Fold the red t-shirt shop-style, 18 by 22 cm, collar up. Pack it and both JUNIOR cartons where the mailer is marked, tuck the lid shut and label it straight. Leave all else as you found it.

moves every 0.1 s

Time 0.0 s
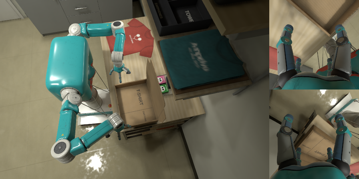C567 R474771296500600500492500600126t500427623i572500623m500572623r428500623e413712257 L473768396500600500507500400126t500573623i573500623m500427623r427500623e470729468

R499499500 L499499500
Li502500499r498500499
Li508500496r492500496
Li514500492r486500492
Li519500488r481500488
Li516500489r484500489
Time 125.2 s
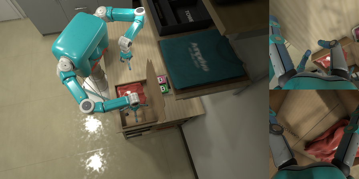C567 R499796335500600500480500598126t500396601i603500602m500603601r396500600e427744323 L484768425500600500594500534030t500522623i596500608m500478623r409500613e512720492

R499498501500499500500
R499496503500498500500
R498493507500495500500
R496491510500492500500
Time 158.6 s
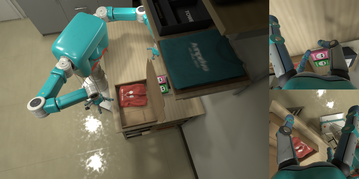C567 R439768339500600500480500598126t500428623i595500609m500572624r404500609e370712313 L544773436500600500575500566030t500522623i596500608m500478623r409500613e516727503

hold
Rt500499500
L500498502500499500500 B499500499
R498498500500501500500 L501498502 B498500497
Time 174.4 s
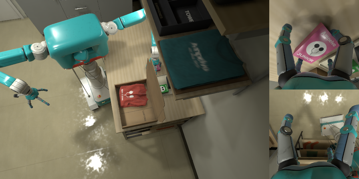C567 R331768347500600500552500585126t500427623i595500609m500573623r404500609e268713383 L542804430502600492598500521103t500559623i575500622m500443623r425500622e531721501

hold
L500499501
hold
hold
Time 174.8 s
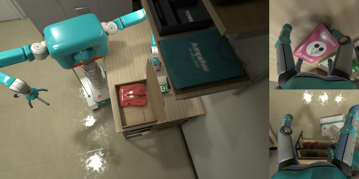C567 R331768347500600500552500585126t500427623i595500609m500573623r404500609e268713383 L542804430502600492598500521103t500559623i575500622m500443623r425500622e531721501

hold
L499499500t500488501m500518500
Lt500494502m500510503r501500501
Lt500502502i498500501m500498503r502500501
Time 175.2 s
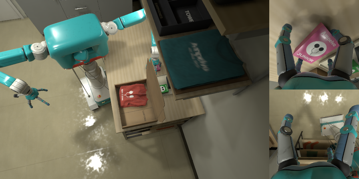C567 R331768347500600500552500585126t500427623i595500609m500573623r404500609e268713383 L542804430502600492598500521104t500560624i575500622m500443623r425500622e531721501

L500499501t500510500m500487500
Lt500512499i498500501m500489499r502500501
Lm500488498
hold
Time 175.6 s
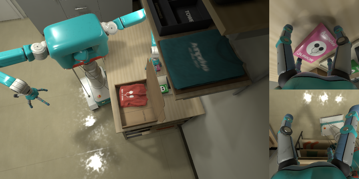C567 R331768347500600500552500585126t500427623i595500609m500573623r404500609e268713383 L542804431502600492598500521124t500570624i573500623m500432624r427500623e531721501

hold
hold
L500495500t500497500i497500501m500502500r502500501
L500490500t500494502i491500503m500508503r508500503
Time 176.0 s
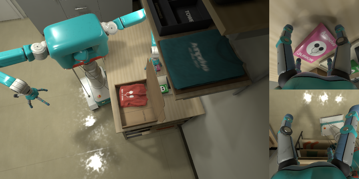C567 R331768347500600500552500585126t500427623i595500609m500573623r404500609e268713383 L542804431501600492598500521126t500573623i573500623m500427623r427500623e531721501

L500484499501499500500t500497500i496500500m500503500r503500500
L500479498501497500500t500498500i496500501m500504501r504500501
L501482495501494501500t500494501i491500502m500509502r509500502
L503487491501491501500t500500499i501500499m500498499r499500499
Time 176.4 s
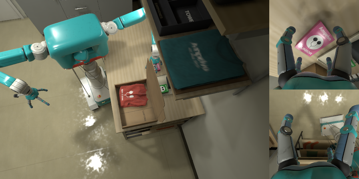C567 R331768347500600500552500585126t500427623i595500609m500573623r404500609e268713383 L543796429501600493597501526121t500567624i566500625m500433625r433500625e531719502

L504491483501489501500t500497501i494500501m500505501r506500501
L506493476501487501500t500503499i504500498m500496498r496500498e507508479
L508495470501486500500t500497500i497500500m500503500r502500500
L509495467501487500500t500502499i504500498m500497498r496500498
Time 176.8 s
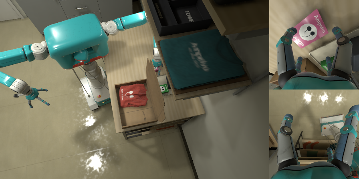C567 R331768347500600500552500585126t500427623i595500609m500573623r404500609e268713384 L545794421501600495591501541118t500566624i564500624m500435625r435500625e533723493

L509497465501487501500
L510498465501486501500i504500499
L509499466501486500500
L508500466501487500500
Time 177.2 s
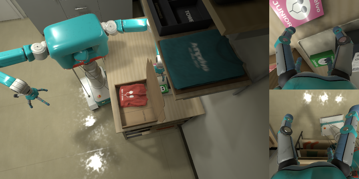C567 R331768347500600500552500585126t500427623i595500609m500573623r404500609e268713384 L549793406500600497581502559121t500568623i567500623m500433623r433500623e535729477

L509502465500487500500
L509504465501487500500
L509505465501487500500
L508506466501488500500
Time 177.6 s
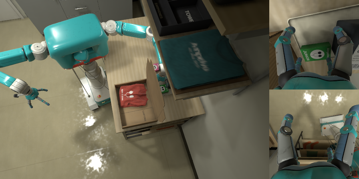C567 R331768347500600500552500585126t500427623i595500609m500573623r404500609e268713384 L553795389500600499566501575122t500568623i568500623m500433623r432500623e533735459

L507506472500490500500
L506504477500492499500
L505502485500495499500
L502501491500497500500
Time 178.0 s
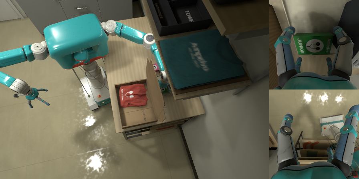C567 R331768347500600500552500585126t500427623i595500609m500573623r404500609e268713384 L555797378500600500556500583122t500568623i568500623m500433623r432500623e528738446

L501500497
hold
hold
hold
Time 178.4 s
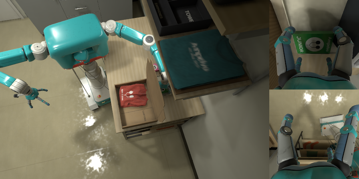C567 R331768347500600500552500585126t500427623i595500609m500573623r404500609e268713383 L555798377499600500555500584122t500568623i568500623m500433623r432500623e527739445

L500501500
L500503499
L499506499
L499507500
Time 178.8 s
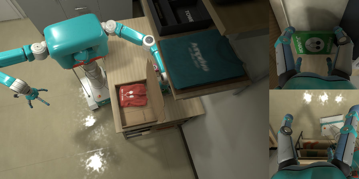C567 R331768347500600500552500585126t500427623i595500609m500573623r404500609e268713383 L555799377500600500555500584122t500568623i568500623m500433623r432500623e527740444

L499508500500499500500
L500508500
L500506501
L500504501
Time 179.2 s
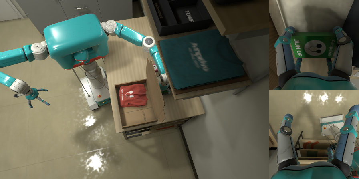C567 R331768347500600500552500585126t500427623i595500609m500573623r404500609e268713383 L555803377499600500554500584122t500568623i568500623m500433623r432500623e527742443

hold
hold
hold
Lt500491500i492500500m500508500r509500500
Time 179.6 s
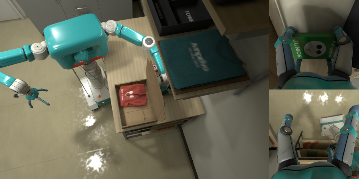C567 R331768347500600500552500585126t500427623i595500609m500573623r404500609e268713383 L555804377500600500554500584122t500568623i568500623m500432623r432500623e527742443

Lt500488500i488500500m500512500r512500500
Lt500489500i488500500m500512500r512500500
Lt500493500i489500500m500512500r512500500
Li499500500m500501500r501500500
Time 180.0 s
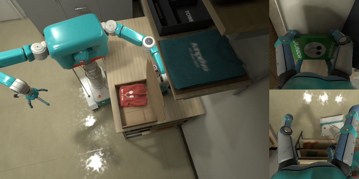C567 R331768347500600500552500585126t500427623i595500609m500573623r404500609e268713383 L555804377500600500554500584102t500557623i557500623m500442623r442500623e527742443

Lt500503501i494500501m500506501r507500501
Lt500498501i486500501m500513501r514500501
Lt500493501i480500500m500520500r520500500
Lt500491501i482500500m500517500r517500500
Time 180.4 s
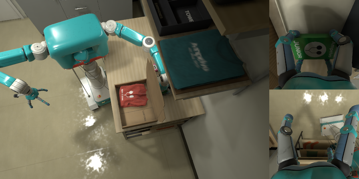C567 R331768347500600500552500585126t500427623i595500609m500573623r404500609e268713383 L555804377500600500554500584099t500558624i556500623m500445623r446500623e527742443

Lt500491501i482500500r514500500
Li482501500r514501500
Li482501500r514501500
Li482501500m501516500r514501500
